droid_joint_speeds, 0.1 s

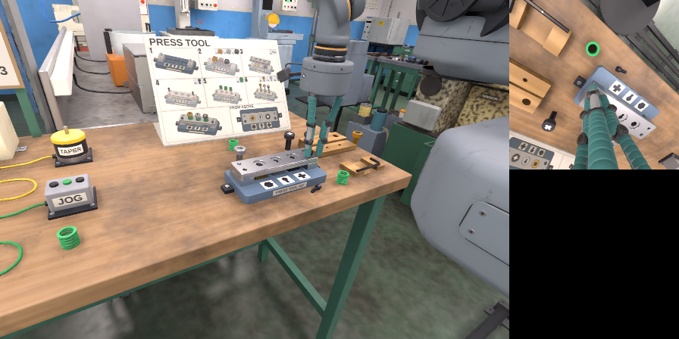R joints -15 27 35 134 -5 12 87, 478 -15 68, 0 -1 -100, -99 17 0, 19. Torso joints 843. Camera 49 396 335, 74 -45 -50, -48 -87 7

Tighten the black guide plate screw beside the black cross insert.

[0.47, -0.61, -0.07, 0.18, 0.50, -0.18, -2.43, 0.85, 0.000]
